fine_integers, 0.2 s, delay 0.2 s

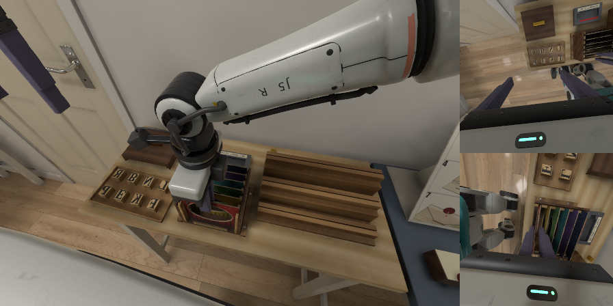R 318 128 123, 0 0 -100, 100 7 0, 14. L 319 442 332, 0 0 -100, 3 -100 0, 128. Base. Camera 144 22 521, 62 19 -76, 29 -96 0
31778,12802,12315,21442,22954,52,1415,31854,44187,33173,31409,485,17,12800,0,0,0

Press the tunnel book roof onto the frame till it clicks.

32163,10910,18760,21436,22952,40,1415,34793,43596,29189,31067,4688,-36,10729,-7,-12,-1
